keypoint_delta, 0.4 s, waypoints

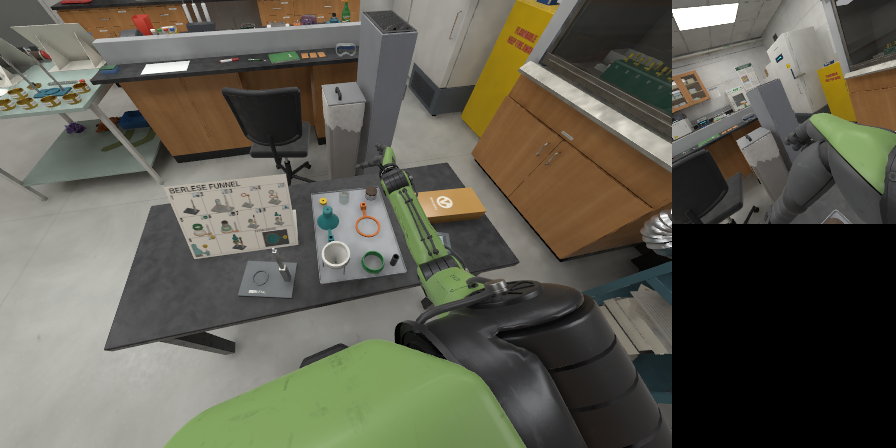R 120 534 663, -59 49 64, 65 -18 74, 96, tips 15 -12 123, 21 106 124, 4 106 125, -13 107 122. Base. Camera 834, 0 83 56, 100 0 0

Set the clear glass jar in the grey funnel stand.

R502500499t500500500 B500500569
